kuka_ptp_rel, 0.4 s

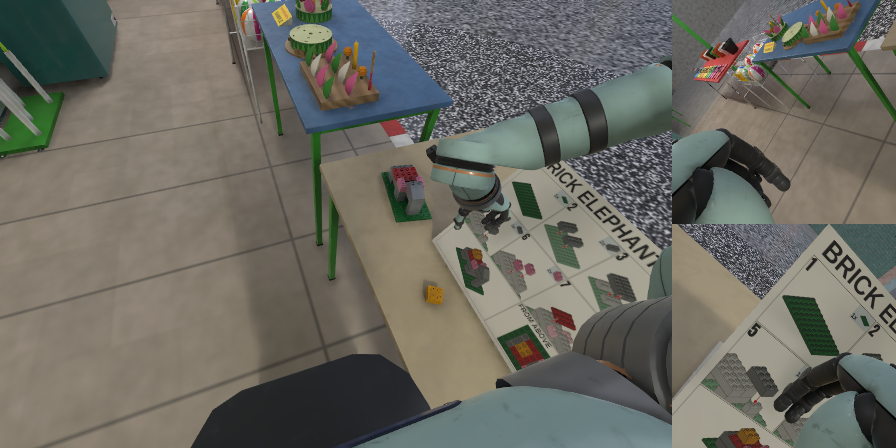R joints 102 83 -120 134 -142 112 -46, 323 -371 168, 1 0 -100, -17 -99 0, 43, tips 12 11 105, 17 67 105, 4 67 105. L joints 146 131 -110 127 132 -96 39, 328 397 410, 0 0 -100, -96 29 0, 28, tips 13 -11 104, 13 -67 105, 5 -37 62. Torso joints 273. Base. Camera 108 -21 609, 53 -19 -83, -29 -96 3

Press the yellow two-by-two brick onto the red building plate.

R: PTP_REL {A1 -0.11, A2 -0.46, A3 0.15, A4 -0.72, A5 0.36, A6 -0.14, A7 -0.29}
R: GRIP(43.4)
L: PTP_REL {A1 -0.01, A2 -0.63, A3 -0.66, A4 -0.53, A5 -0.41, A6 0.67, A7 -0.35}
L: GRIP(28.0)
SET_base({forward -40.6, left -0.5, turn_left -0.07})
